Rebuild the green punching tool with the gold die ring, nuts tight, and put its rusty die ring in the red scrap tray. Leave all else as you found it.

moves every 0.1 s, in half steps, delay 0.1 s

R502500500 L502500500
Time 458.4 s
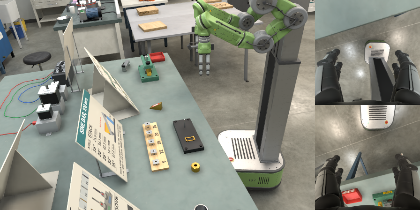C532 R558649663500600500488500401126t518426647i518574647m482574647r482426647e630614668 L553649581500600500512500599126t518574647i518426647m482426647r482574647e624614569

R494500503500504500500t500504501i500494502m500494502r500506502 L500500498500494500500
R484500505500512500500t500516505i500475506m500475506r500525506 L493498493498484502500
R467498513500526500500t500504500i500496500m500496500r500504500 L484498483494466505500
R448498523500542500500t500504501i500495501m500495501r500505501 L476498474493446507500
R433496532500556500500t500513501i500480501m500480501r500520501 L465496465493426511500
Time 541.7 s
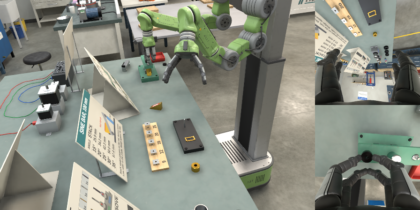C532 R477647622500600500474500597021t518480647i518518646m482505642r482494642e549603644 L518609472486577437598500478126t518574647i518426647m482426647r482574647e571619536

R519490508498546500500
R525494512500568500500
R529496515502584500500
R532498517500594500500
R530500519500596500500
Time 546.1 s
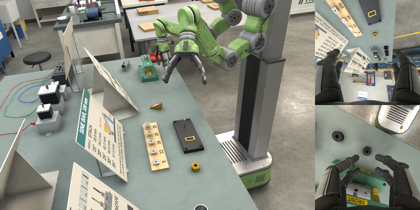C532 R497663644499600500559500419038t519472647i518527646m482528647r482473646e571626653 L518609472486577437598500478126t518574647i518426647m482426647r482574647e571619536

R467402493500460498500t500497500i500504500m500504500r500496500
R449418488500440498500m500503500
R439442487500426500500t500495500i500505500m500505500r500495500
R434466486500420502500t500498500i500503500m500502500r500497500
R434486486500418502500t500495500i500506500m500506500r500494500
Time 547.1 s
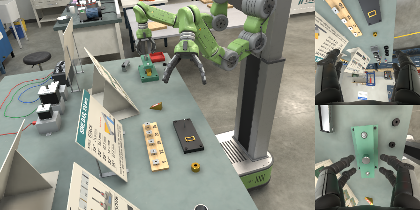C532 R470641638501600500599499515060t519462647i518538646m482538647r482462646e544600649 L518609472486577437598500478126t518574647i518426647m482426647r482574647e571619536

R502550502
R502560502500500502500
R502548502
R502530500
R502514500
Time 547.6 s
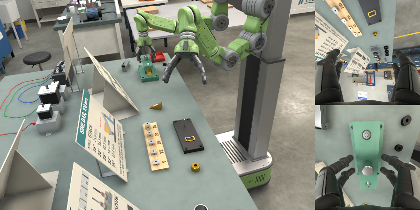C532 R470653638500600500599500517065t519459647i518541646m482541647r482459646e544609649 L518609472486577437598500478126t518574647i518426647m482426647r482574647e571619536

Rt500503500i500497500m500497500r500503500
Rt500505500i500495500m500495500r500505500
Rt500505500
Rt500505500i500495500m500495500r500505500
Rt500505500i500495500m500495500r500505500
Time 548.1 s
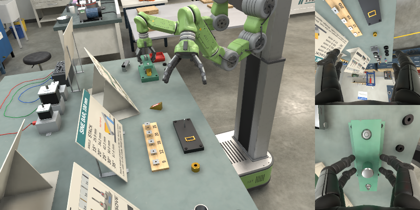C532 R470655638500600500599500517057t519464647i518537646m482537647r482463646e545610649 L518609472486577437598500478126t518574647i518426647m482426647r482574647e571619536

Rt500505500i500495500m500495500r500505500
Rt500501500i500495500m500495500r500505500
Rt500501500i500499500m500498500r500501500
Rt500518495i500475493m500474493r500525493
Rt500535486i500453479m500453479r500546479
Rt500545477i500442464m500442464r500558464
Ri500443465
Rt500543478r500556465
Rr500556466
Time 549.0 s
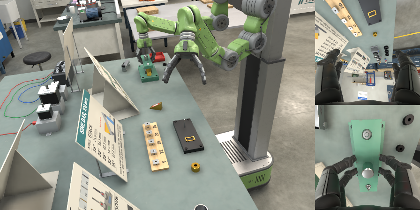C532 R470655638500600500599500517046t519470646i518532646m482532646r482470646e545610649 L518609472486577437598500478126t518574647i518426647m482426647r482574647e571619536

Rt500542479
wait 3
R502494502
hold
hold
R504482502
R504468502
R502446500
R504424500
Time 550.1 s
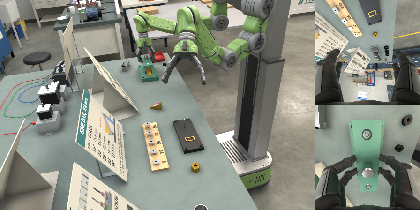C532 R470653638501600500599499517047t519469646i518532646m482532646r482469646e545609649 L517610472486577437598500478126t518574647i518426647m482426647r482574647e571619536

R504418500
R504412500
R502428500
R502450500
R502474500
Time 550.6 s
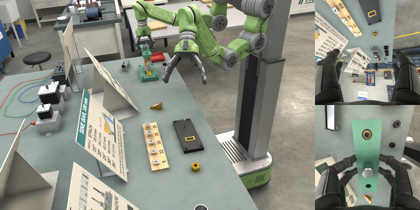C532 R470637638500600500599500517046t519470646i518532646m482532646r482469646e543598649 L518609472486577437598500478126t518574647i518426647m482426647r482574647e571619536

hold
hold
hold
R509486489
R514484477
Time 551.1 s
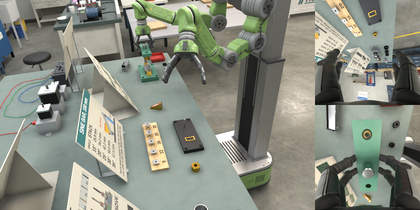C532 R470635638500600500599500517046t519470646i518532646m482532646r482469646e543597649 L517609472486577437598500478126t518574647i518426647m482426647r482574647e571619536

R520484456
R525486438
R529488423
R533488421
R533488421
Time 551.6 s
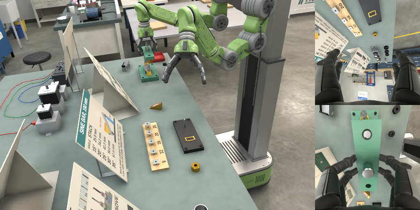C532 R475635623500600500599500517046t519470646i518532646m482532646r482469646e546598644 L517609472486577437598500478126t518574647i518426647m482426647r482574647e571619536

R531488421
R531488421
R531490423
R531504423
R531522423e503514468
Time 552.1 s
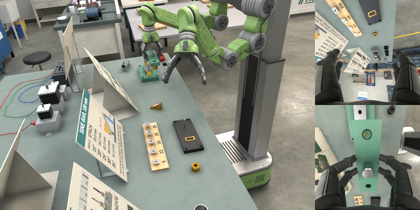C532 R483636601500600500599500517046t519470646i518532646m482532646r482470646e548599636 L517609472486577437598500478126t518574647i518426647m482426647r482574647e571619536

R531544423
R530560427
R525570442
R518572458e507536485
R510564479
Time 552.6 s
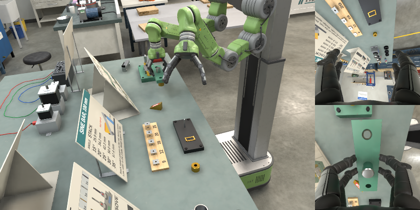C532 R489654581500600501599500517046t519470646i518532646m482532646r482469646e549610627 L517610471486577437598500478126t518574647i518426647m482426647r482574647e571619536

R506552495
R504534504
R503518506
R502508504
R502502504
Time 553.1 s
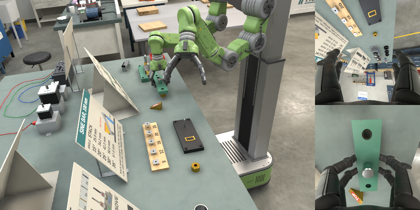C532 R490668580500600500599500517046t519470646i518532646m482532646r482469646e551617627 L517610472486577437598500478126t518574647i518426647m482426647r482574647e571619536

hold
R502498504t500533486i500453477m500453477r500546477
Rt500512497i500482496m500482496r500518496
R502496504t500499500i500500501m500500501r500500501
Rt500499500i500501500m500501500r500499500
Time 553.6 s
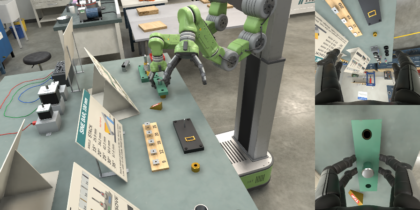C532 R490669579500600500599500517048t519469646i518533646m482533647r482469646e551618627 L518609472486577437598500478126t518574647i518426647m482426647r482574647e571619536

Rt500499500i500501500m500501500r500499500
Rt500498499i500501499m500501499r500499499
Rt500495500i500504500m500504500r500494500
Rt500492501i500507500m500507500r500491500
Rt500494501i500506500m500506500r500493500
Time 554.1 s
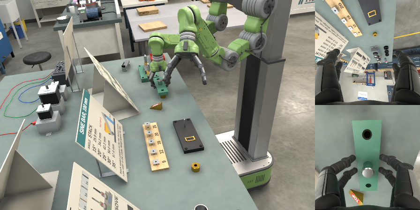C532 R490669580500600500599500517057t519464646i518537647m482537647r482464647e550618627 L518610472486577437598500478126t518574647i518426647m482426647r482574647e571619536

Ri500503500m500503500
hold
R502498502
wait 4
R500500504
hold
hold
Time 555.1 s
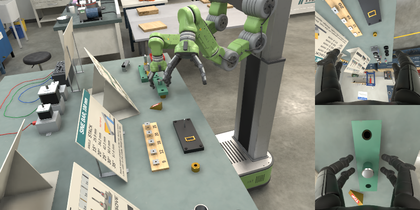C532 R490669580500600500599500517066t519459647i518541647m482541647r482459647e550618627 L518609472486577437598500478126t518574647i518426647m482426647r482574647e571619536

hold
R502486502
R502470504i500499500m500499500r500501500
R501444506
R497424514
R491422535t500505499i500493499m500493499r500507499
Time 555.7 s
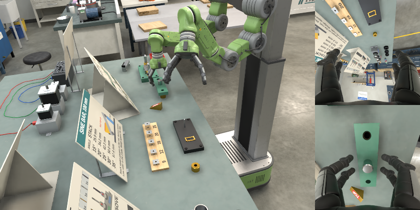C532 R490663580500600500599500517066t519459647i518541647m482541647r482459647e550615627 L518609472486577437598500478126t518574647i518426647m482426647r482574647e571619536

R483434558t500502500i500498500m500498500r500502500
R475458581t500507499i500490499m500490499r500510499
R468480597t500500501i500501500m500501500r500499500
R467494605
R465498607i500504501r500496501
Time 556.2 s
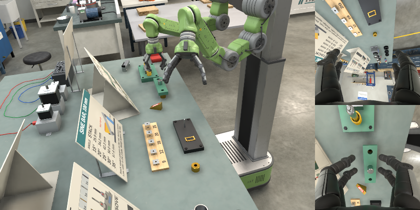C532 R484649597500600499599501517053t519465646i518534646m482534646r482466646e549607634 L518609472486577437598500478126t518574647i518426647m482426647r482574647e571619536

R467498605m500502500
R467498603t500502499i500498500m500498500r500502500
R467498603t500501500i500499500m500499500r500501500
R469500601t500501500i500498500r500502500
R474502587
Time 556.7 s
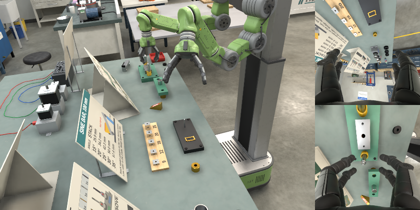C532 R475648625500600499599500517057t519463646i518537647m482537646r482463646e547606645 L518609472486577437598500478126t518574647i518426647m482426647r482574647e571619536

R480508568t500501500m500499500
R489528539
R496548518
R501564506
R502566502
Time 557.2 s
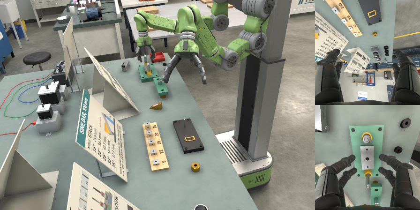C532 R470655641500600500599500517056t519464647i518536647m482536646r482464647e545609650 L518609472486577437598500478126t518574647i518426647m482426647r482574647e571619536

R502550500
R502530500
R502512500
hold
R502498502
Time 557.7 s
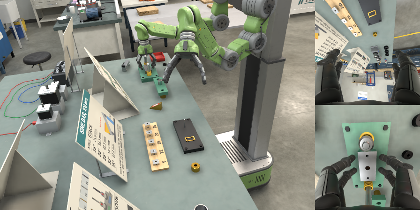C532 R470667641500600500599500517056t519464647i518536647m482536646r482464647e546615650 L518609472486577437598500478126t518574647i518426647m482426647r482574647e571619536

Rt500503500i500497500m500497500r500503500
Rt500505500i500495500m500495500r500505500
Rt500505500i500495500r500505500
Rt500505500i500495500m500495500r500505500
Rt500505500i500495500m500495500r500505500
Rt500505500i500495500m500495500r500505500
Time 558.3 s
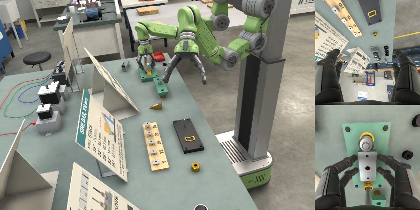C532 R470667641500600500599500517045t519470647i518531647m482531647r482469647e546615650 L518609472486577437598500478126t518574647i518426647m482426647r482574647e571619536

Rt500501500i500495500m500495500r500505500
Rt500505498i500493498m500493498r500507498
Rt500514496i500480494m500481494r500519494
Rt500523492i500469488m500470488r500531488
Rt500524491i500467486m500468487r500533486
hold
Rr500532487
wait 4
R504496500
hold
hold
R504484500
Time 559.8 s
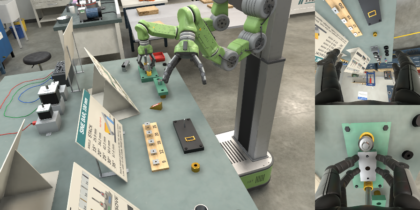C532 R470667641500600500599500517038t519473646i518527646m482527646r482473646e546615650 L518609472486577437598500478126t518574647i518426647m482426647r482574647e571619536

R504470500
R502446500
R504426500
R508412499e492444499 Le498502500
R514410495
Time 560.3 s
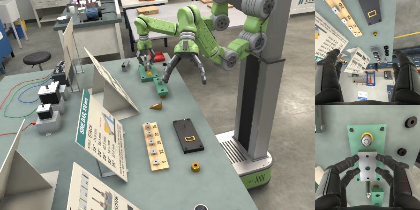C532 R470657641500600500599500517038t519474646i518527646m482527646r482473646e545611650 L518609472486577437598500478126t518574647i518426647m482426647r482574647e571619536

R531426487
R552452477e530490495
R571474468e550512494
R585494460e560528493
R593516458
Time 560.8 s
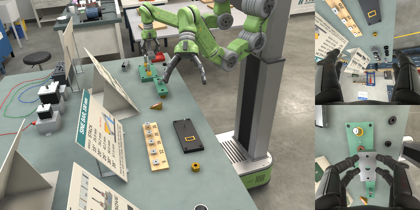C532 R480641636499600500599501517038t519474646i518527646m482527646r482473646e553604649 L518610472486577437598500478126t518574647i518426647m482426647r482574647e571619536

R593536458
R581560465
R566580472
R543592482
R521590492e529538507
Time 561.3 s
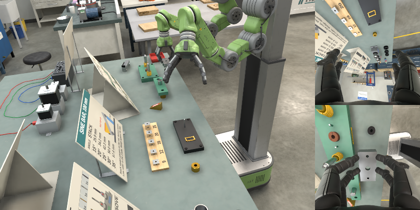C532 R502654626499600500599501517038t519474646i518527646m482527646r482473646e571619650 L518609472486577437598500478126t518574647i518426647m482426647r482574647e570619536

R508570497e521512506
R506550499
R504532502
R502514502
R502504500
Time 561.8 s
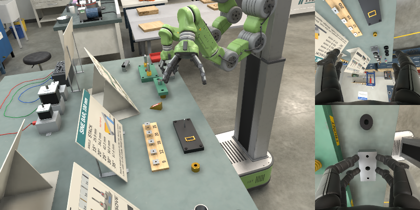C532 R505672625500600500599500517038t519474646i518527646m482527646r482473646e575627651 L518609472486577437598500478126t518574647i518426647m482426647r482574647e571619536

R502500500t500517494i500475491m500475491r500524491
Rt500506499i500491498m500491498r500509498
Rt500499500i500501500m500501500r500499500
Rt500499500i500501500m500501500r500499500
R502498502t500499500i500501500m500501500r500499500
Rt500498500i500502500m500502500r500498500
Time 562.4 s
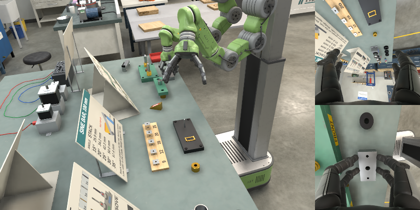C532 R505673624500600500599500517042t519471647i518529647m482529646r482471646e575628651 L518609472486577437598500478126t518574647i518426647m482426647r482574647e571619536

Rt500495500i500505500m500505500r500494500
Rt500493500i500506500m500506500r500493500
Rt500495500r500495500
Rm500502500
Ri500501500
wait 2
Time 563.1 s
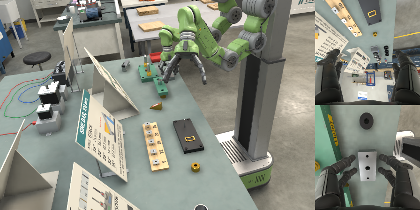C532 R505673625500600500599500517055t519464647i518535647m482535646r482465646e575628651 L518609472486577437598500478126t518574647i518426647m482426647r482574647e571619536

hold
hold
R500500502
hold
R502500502
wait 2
R502488500
R500472502t500503500i500498500m500498500r500502500
R492450505i500495500m500495500r500505500
R481432510t500502500i500498500m500498500r500502500
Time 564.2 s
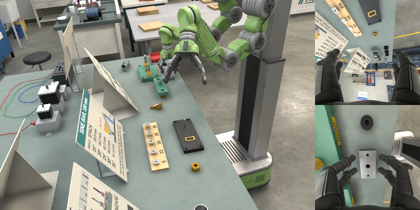C532 R504669625500600500599500517053t519466647i518535647m482534646r482465646e575626651 L518609472486577437598500478126t518574647i518426647m482426647r482574647e571619536

R459432518t500502500i500498500m500498500r500502500
R438442526t500506499i500493499m500493499r500507499
R419462533t500505500i500495500m500495500r500505500
R411482538t500502500m500497500
R411494538t500505499i500492499m500492499r500508499
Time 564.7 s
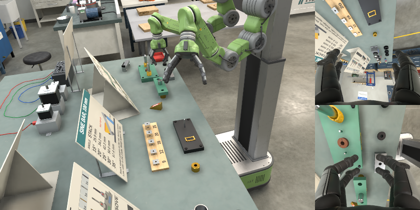C532 R488655631501600500599500517040t519472646i518528646m482528646r482472646e562616649 L518609472486577437598500478126t518574647i518426647m482426647r482574647e571619536

R419496533t500504500i500496500m500496500r500504500
R438498528t500504500i500496500m500496500r500504500
R460504520t500503501i500498501m500498501r500502501
R481520510t500501500i500498500m500499500r500502500
R494538503t500504499i500492498m500493498r500507498
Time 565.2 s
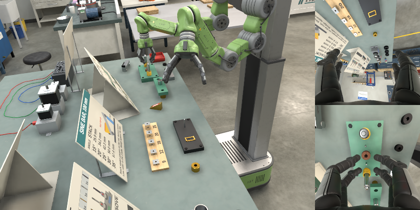C532 R471656638501600500599499517030t519477646i518523647m482523646r482477646e545612649 L518609472486577437598500478126t518574647i518426647m482426647r482574647e571619536

R500554500t500501500i500498500m500499500r500501500
R502560500t500504499i500495499m500495499r500505499
R502548500t500500501i500503501m500502501r500497501
R502528502m500502501
R502512502r500497501
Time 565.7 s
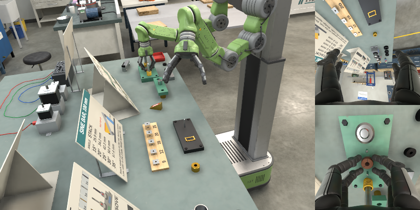C532 R470669638500600500599500517023t519479646i518519646m482519646r482481646e545620649 L518609472486577437598500478126t518574647i518426647m482426647r482574647e571619536

hold
hold
Ri500502500
Rt500503500i500498500m500498500r500502500
Rt500505500i500496500m500496500r500504500
hold
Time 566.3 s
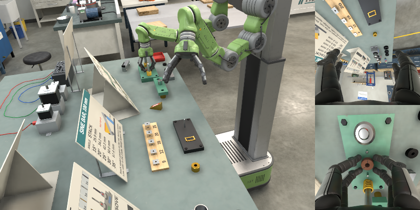C532 R470670638500600500599500517024t519480647i518520646m482520646r482479646e546621649 L518609472486577437598500478126t518574647i518426647m482426647r482574647e571619536

Rt500505500i500496500m500496500r500505500
Rt500505500i500496500m500496500r500504500
Rt500505500i500496500m500496500r500504500
Rt500505500i500496500m500496500r500505500
Rt500505500i500496500m500496500
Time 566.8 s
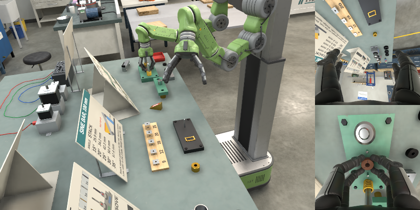C532 R470670638500600500599501517010t519488647i518514646m482515646r482485647e546621649 L518609472486577437598500478126t518574647i518426647m482426647r482574647e571619536

Rt499500500i500496500m500501500r500499500
Rt500502499i500498499m500498499r500502499
Rt500505497i500494497m500492497r500508497
Rt500508497i500492496m500489496r500512496
Ri500492497r500511496
hold
